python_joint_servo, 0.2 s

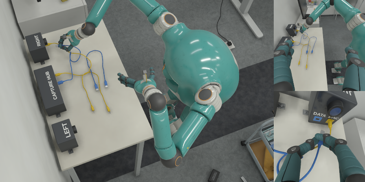R joints 129 94 -123 110 -134 50 -31, 608 -459 72, 65 -31 -70, -2 -92 39, 0, tips 0 -9 144, 12 -3 142, -12 15 147. L joints 91 54 -3 119 -64 83 -94, 368 45 383, -2 -88 -47, -100 6 -7, 126, tips 0 75 145, 12 -74 147, -12 -74 147. Torso joints 393. Base. Camera 696 732 1621, -21 -43 -88, -92 39 3
right.servo_j([2.256, 1.638, -2.146, 1.914, -2.335, 0.873, -0.539])
right.gripper.move(0.000)
right.move_thumb(0.000, -0.009, 0.144)
right.move_index(0.012, -0.003, 0.142)
right.move_middle(-0.012, 0.015, 0.147)
left.servo_j([1.592, 0.944, -0.048, 2.079, -1.117, 1.455, -1.633])
left.gripper.move(0.126)
left.move_thumb(0.000, 0.075, 0.145)
left.move_index(0.012, -0.074, 0.147)
left.move_middle(-0.012, -0.074, 0.147)
torso.move(0.393)
base.move(0.000, 0.000, 0.000)

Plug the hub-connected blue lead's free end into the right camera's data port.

right.servo_j([2.231, 1.655, -2.159, 1.822, -2.285, 0.642, -0.778])
right.move_thumb(0.000, 0.005, 0.138)
right.move_index(0.012, -0.007, 0.139)
right.move_middle(-0.012, -0.007, 0.137)
left.servo_j([1.592, 0.943, -0.048, 2.078, -1.117, 1.455, -1.634])
